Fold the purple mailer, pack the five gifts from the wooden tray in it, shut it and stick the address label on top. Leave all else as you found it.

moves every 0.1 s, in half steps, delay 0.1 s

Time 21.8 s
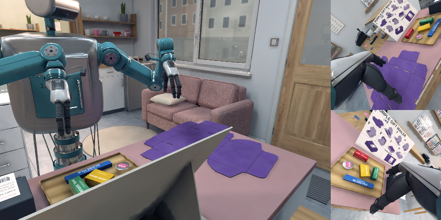C518 R422563404500600500539500408096t515488623i521606624m504606625e346532402 L505554479500600500461500592096t515512623i521394624m504394625e486555552

hold
Lm500502500
Li498500500m500519499
Li496500500m500544485
Li495500500m501555462
Lm502541456
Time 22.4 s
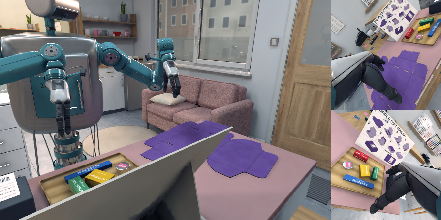C518 R422563404500600500539500408096t515488623i521606624m504606625e346532402 L505554479500600500461500592086t515512623i518395624m504428617e486555552

Li498500500m502517469
hold
Lm500501494
Lm500500496
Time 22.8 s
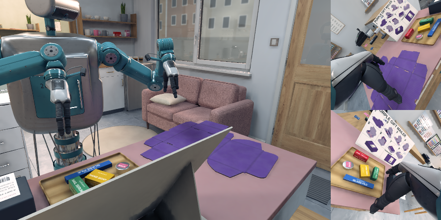C518 R422563404500600500539500408096t515488623i521606624m504606625e346532402 L505554479500600500461500592072t515512623i516395624m506456578e486555552

Rm500498500 Lm500500497
Ri498500500m500481499
Ri496500500m500456485
Ri495500500m501445462
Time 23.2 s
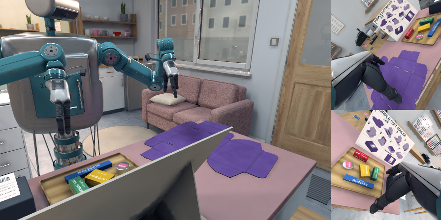C518 R422563404500600500539500408096t515488623i520606624m504594625e346532402 L505554479500600500461500592072t515512623i516394624m506456575e486555552

Rm502459456
Ri498500500m502482469
Rm501496487
Rm500499494
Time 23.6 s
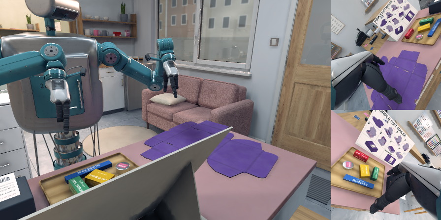C518 R422563404500600500539500408071t515488623i516605624m506543579e346532402 L505554479500600500461500592072t515512623i516394624m506456575e486555552

Rm500500495
B500503503
B500512510
B500524520
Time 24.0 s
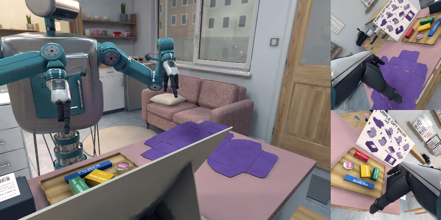C518 R425563405500600500540500408072t515488623i516605624m506544574e349532402 L507554481500600500460500592072t515512623i516394624m506456575e487555555

B500535530
B499544539
B498552545
B498558550
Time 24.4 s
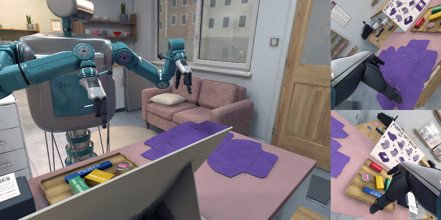C518 R455563421500600500550500414072t515488623i516605624m506544574e379532409 L527554506500600500450500586072t515512623i516394624m506456575e498555576

B498562553
B498563555
B498563555
B498560552
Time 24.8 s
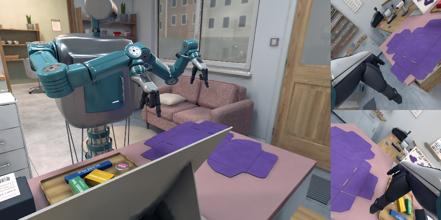C518 R494563450500600500564500423072t515488623i516605624m506544574e422532425 L551554546500600500436500577072t515512623i516394624m506456575e511555610

B498554547
B499547542
B499539535
B499529526
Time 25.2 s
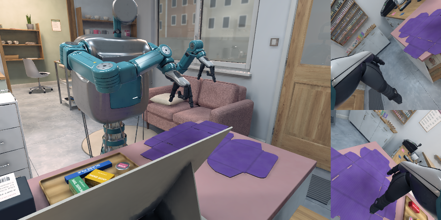C518 R519563474500600500573500432072t515488623i516605624m506544574e447532439 L564554577500600500427500568072t515512623i516394624m506456575e516555632

B500518516
B500507506
hold
hold
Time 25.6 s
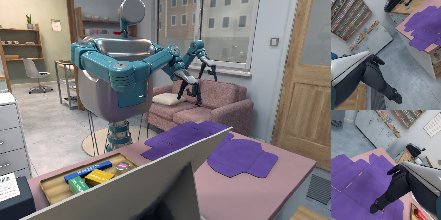C518 R526563483500600500576500435072t515488623i516605624m506544574e458532447 L567554587500600500424500565072t515512623i516394624m506456575e517555644

hold
hold
hold
hold
